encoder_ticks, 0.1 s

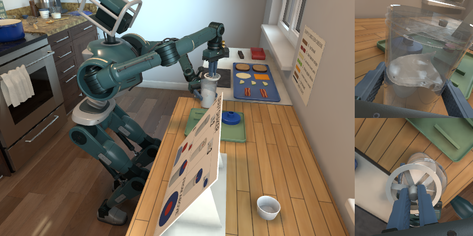R joints 112 -7 -96 51 -68 98 -84, 505 67 175, 0 0 -100, -61 -79 0, 12. L joints 80 55 -104 118 141 12 116, 493 54 54, 57 -80 -20, -82 -58 -1, 77. Torso joints 246. Base. Camera 544 -1151 643, -15 84 -52, 98 18 1
3326,1973,961,2630,1279,3162,1088,12,2962,2678,868,3389,3649,2180,3366,77,246,0,0,2048

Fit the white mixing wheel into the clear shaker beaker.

3331,1977,957,2647,1274,3157,1098,0,2963,2679,864,3388,3653,2179,3367,67,246,0,0,2048
